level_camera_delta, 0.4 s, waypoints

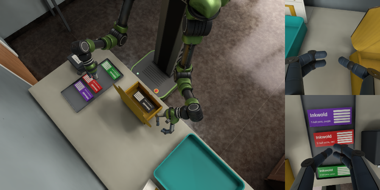R -301 1048 486, -12 99 -6, -67 -4 74, 1, tips 0 -9 146, 12 11 147, -12 8 147. L 116 1041 158, -53 69 -49, -68 -1 73, 26, tips 0 22 130, 12 -21 130, -12 -22 130. Base. Camera 1943, 2 94 33, 100 -2 0

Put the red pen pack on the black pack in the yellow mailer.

R493512498501500499580t500455499i500541499m500544499 L500500500500500500501t500500500i500500500m500500501 B500500500
